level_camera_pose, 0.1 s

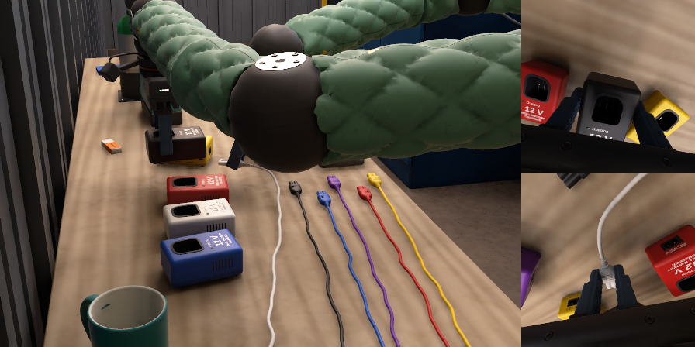R -43 431 1077, -33 94 10, -27 0 -96, 18. L -170 397 1079, 0 100 0, -25 0 97, 64. Camera 479, 0 39 92, 100 0 0
R489608519467594510473500404018 L458599520500600500475500597064

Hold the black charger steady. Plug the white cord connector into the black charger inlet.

R489609520466594506483500401000 L458603521500600500491500600055
